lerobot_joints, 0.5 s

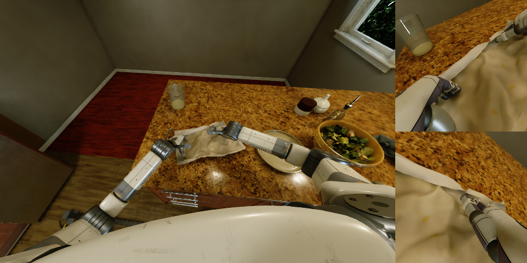R joints 34 43 -61 97 26 -61 62, 535 -201 924, -10 10 -99, 99 -9 -11, 29, tips 56 104 74, 27 144 97, 5 153 102, -17 145 97, -40 123 85. L joints 18 17 -44 98 13 -57 42, 510 -1 935, -1 -30 -96, -98 19 -5, 96, tips 15 8 123, 21 -104 125, 4 -105 125, -13 -105 122, -28 -102 103. Torso joints 894. Base. Head -9 53. Camera 122 -12 1597, 59 -10 -80, -16 -99 0
{"right_j1.pos": 34.4, "right_j2.pos": 43.2, "right_j3.pos": -61.3, "right_j4.pos": 97.5, "right_j5.pos": 26.4, "right_j6.pos": -60.8, "right_j7.pos": 62.3, "right_grip.pos": 31, "right_thumb_x.pos": 55.8, "right_thumb_y.pos": 104.2, "right_thumb_z.pos": 73.9, "right_index_x.pos": 27.1, "right_index_y.pos": 143.9, "right_index_z.pos": 96.8, "right_middle_x.pos": 4.9, "right_middle_y.pos": 153.4, "right_middle_z.pos": 101.9, "right_ring_x.pos": -17.5, "right_ring_y.pos": 144.8, "right_ring_z.pos": 97.1, "right_little_x.pos": -39.5, "right_little_y.pos": 122.7, "right_little_z.pos": 85.3, "left_j1.pos": 17.5, "left_j2.pos": 17.0, "left_j3.pos": -44.4, "left_j4.pos": 97.6, "left_j5.pos": 13.1, "left_j6.pos": -56.7, "left_j7.pos": 42.1, "left_grip.pos": 100, "left_thumb_x.pos": 15.0, "left_thumb_y.pos": 7.9, "left_thumb_z.pos": 123.1, "left_index_x.pos": 20.7, "left_index_y.pos": -104.0, "left_index_z.pos": 124.8, "left_middle_x.pos": 4.2, "left_middle_y.pos": -104.8, "left_middle_z.pos": 125.3, "left_ring_x.pos": -12.8, "left_ring_y.pos": -104.8, "left_ring_z.pos": 121.5, "left_little_x.pos": -27.7, "left_little_y.pos": -102.3, "left_little_z.pos": 103.4, "t1.pos": 893.9, "forward.pos": 0.0, "left.pos": 0.0, "turn_left.pos": 0.0, "pan.pos": -9.1, "tilt.pos": 53.1}

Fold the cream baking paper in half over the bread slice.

{"right_j1.pos": 29.2, "right_j2.pos": 42.7, "right_j3.pos": -61.6, "right_j4.pos": 96.9, "right_j5.pos": 12.2, "right_j6.pos": -54.5, "right_j7.pos": 67.5, "right_grip.pos": 31, "right_thumb_x.pos": 55.8, "right_thumb_y.pos": 104.5, "right_thumb_z.pos": 74.1, "right_index_x.pos": 27.2, "right_index_y.pos": 143.2, "right_index_z.pos": 96.5, "right_middle_x.pos": 3.2, "right_middle_y.pos": 152.8, "right_middle_z.pos": 102.3, "right_ring_x.pos": -17.7, "right_ring_y.pos": 144.5, "right_ring_z.pos": 96.9, "right_little_x.pos": -39.5, "right_little_y.pos": 122.7, "right_little_z.pos": 85.3, "left_j1.pos": 17.3, "left_j2.pos": 17.0, "left_j3.pos": -44.5, "left_j4.pos": 96.9, "left_j5.pos": 12.9, "left_j6.pos": -55.8, "left_j7.pos": 42.0, "left_grip.pos": 98, "left_thumb_x.pos": 13.1, "left_thumb_y.pos": 4.7, "left_thumb_z.pos": 123.0, "left_index_x.pos": 20.6, "left_index_y.pos": -104.2, "left_index_z.pos": 124.9, "left_middle_x.pos": 3.7, "left_middle_y.pos": -104.5, "left_middle_z.pos": 125.2, "left_ring_x.pos": -13.3, "left_ring_y.pos": -104.1, "left_ring_z.pos": 121.8, "left_little_x.pos": -27.9, "left_little_y.pos": -103.6, "left_little_z.pos": 102.7, "t1.pos": 893.5, "forward.pos": 0.0, "left.pos": 0.0, "turn_left.pos": 0.0, "pan.pos": -9.2, "tilt.pos": 53.1}
